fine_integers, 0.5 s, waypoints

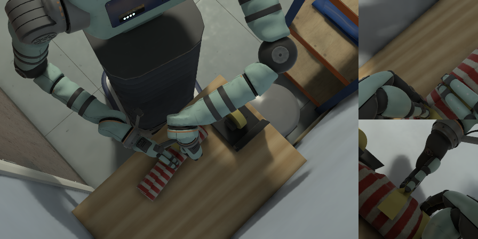R 385 -112 34, 61 36 -71, 66 27 70, 49, tips 13 9 105, 17 71 105, 3 72 106. L 383 -63 74, -33 -21 -92, -84 -38 39, 0, tips 12 -35 106, 16 -44 106, 4 -40 107. Base. Camera 533 -165 1335, -18 10 -98, 48 88 0
38532,-11218,3437,14227,22074,9633,4946,1264,941,10478,1725,7119,10538,307,7175,10561,38311,-6327,7435,23403,-14843,-2412,0,1184,-3502,10567,1621,-4436,10606,398,-3986,10666,0,0,0

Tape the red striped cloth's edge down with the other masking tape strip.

38509,-11207,3233,14226,22096,9601,3442,1328,2780,10258,1721,5687,10407,318,6264,10449,38714,-6060,6110,24152,-15385,-1721,0,1492,-5899,9605,1642,-2813,9913,423,-3271,10227,1,-7,-2
